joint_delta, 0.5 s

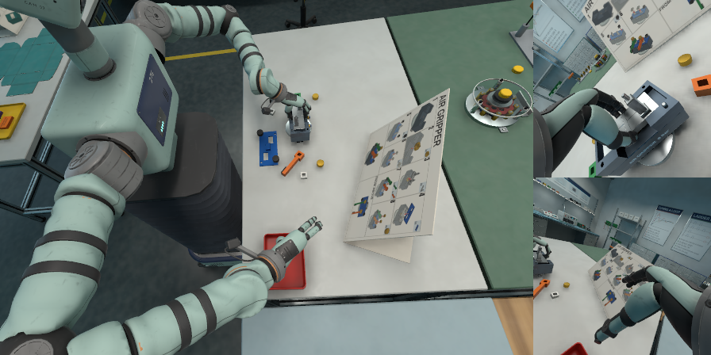R joints 109 105 -142 123 -138 -17 -106, 387 -307 1086, 14 50 -85, 88 32 34, 81, tips 13 -10 103, 18 89 104, 3 90 105. L joints 42 53 -67 119 41 -86 106, 432 162 929, 7 -2 -100, -100 1 -7, 33, tips 13 -17 104, 18 -63 105, 3 -63 105. Torso joints 358. Base. Camera 381 -484 1714, -8 46 -88, 99 -4 -12

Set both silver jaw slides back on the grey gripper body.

L500500500500501500500517t500510500i500492500m500493500 B500500500
